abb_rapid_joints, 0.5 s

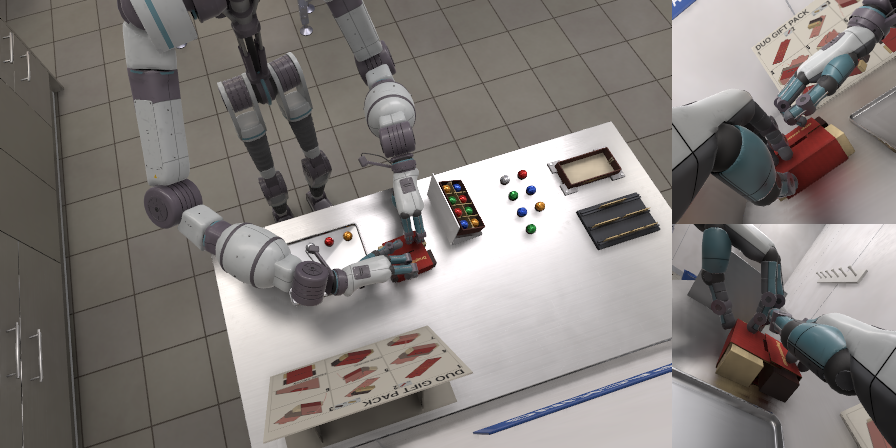R joints 43 24 -42 83 90 -48 -58, 712 51 18, 18 47 -86, 24 83 50, 0, tips 83 117 98, 33 101 130, 7 105 138. L joints 9 19 -13 121 9 -52 11, 632 147 47, 47 -10 -88, -86 20 -48, 19, tips 21 -39 153, 29 -78 155, 5 -80 154. Torso joints 564. Camera 1008 -185 1218, -38 13 -91, 45 89 -6
T_ROB_R: MoveAbsJ [43.2,23.8,-41.8,82.7,90.1,-47.7,-58.4], vmax, fine, tool0;
T_ROB_R: g_MoveTo 0.0;
T_ROB_R: Set_thumb [83.2,117.5,98.4];
T_ROB_R: Set_index [32.8,100.6,129.5];
T_ROB_R: Set_middle [7.1,105.4,137.5];
T_ROB_L: MoveAbsJ [9.0,19.1,-12.9,120.8,9.3,-51.6,11.1], vmax, fine, tool0;
T_ROB_L: g_MoveTo 19.4;
T_ROB_L: Set_thumb [21.3,-38.9,153.3];
T_ROB_L: Set_index [29.5,-77.7,154.6];
T_ROB_L: Set_middle [5.2,-79.7,154.3];
Set_torso [564.4];

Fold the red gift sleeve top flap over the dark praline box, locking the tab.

T_ROB_R: MoveAbsJ [42.7,23.9,-41.7,83.5,88.9,-46.3,-60.5], vmax, fine, tool0;
T_ROB_R: Set_thumb [83.2,117.5,98.3];
T_ROB_R: Set_index [32.8,99.8,129.8];
T_ROB_R: Set_middle [7.1,105.0,136.8];
T_ROB_L: MoveAbsJ [9.3,19.1,-13.0,120.2,9.6,-51.9,11.1], vmax, fine, tool0;
T_ROB_L: g_MoveTo 16.5;
T_ROB_L: Set_thumb [21.4,-39.9,153.1];
T_ROB_L: Set_index [29.4,-77.2,154.5];
T_ROB_L: Set_middle [5.4,-76.2,153.9];
Set_torso [563.6];
